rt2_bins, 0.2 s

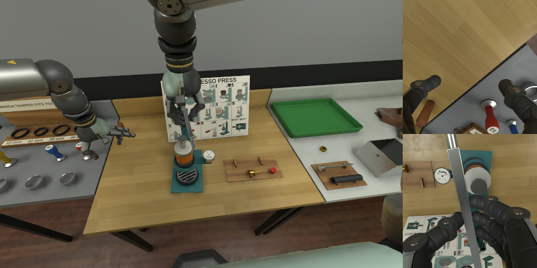R 485 -6 332, -1 0 -100, -1 100 0, 6, tips 0 -15 144, 23 7 146, 0 9 147, -23 11 145. L 547 304 147, 3 1 -100, -64 77 -1, 74, tips 0 47 145, 23 -102 129, 0 -45 146, -23 -101 131. Base. Camera 134 -8 642, 66 -9 -74, -13 -99 0

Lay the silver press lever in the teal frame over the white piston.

0 123 139 127 128 128 109 255 128 128 128 128 128 128 128 128 128 128 128 128 128 128 128 128 128 128 104 128 128 128 128 128 128 128 128 128 128 128 128 128 128 128
